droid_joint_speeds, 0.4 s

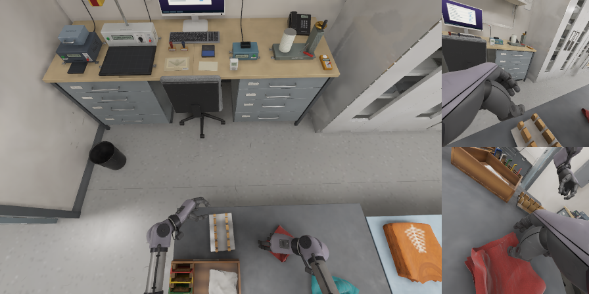R joints -34 18 95 66 -64 -105, 117 -247 818, 1 10 -99, 12 99 10, 52, tips 17 36 124, 26 102 126, 5 104 125, -11 40 66, -27 38 60. L joints -29 -4 109 58 -54 -23, 279 63 947, -7 -74 -67, -98 17 -9, 29, tips 15 -25 124, 22 -69 125, 5 -68 125, -11 -40 66, -27 -38 60. Torso joints 685. Base. Camera 220 -2 1776, 41 -1 -91, -3 -100 0

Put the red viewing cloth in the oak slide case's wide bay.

[-0.06, -0.10, 0.07, -0.03, 0.39, 0.41, 0.45, 0.000, 0.000, 0.000, 0.000, 0.000, 0.000, 0.000, 0.000, 0.000, 0.000, 0.000, 0.000, 0.000, 0.000, 0.000, 0.00, 0.00, 0.00, 0.00, 0.00, 0.00, 0.70, 0.000, 0.000, 0.000, 0.000, 0.000, 0.000, 0.000, 0.000, 0.000, 0.000, 0.000, 0.000, 0.000, 0.000, 0.000, 0.000, 0.000, 0.000, 0.000]
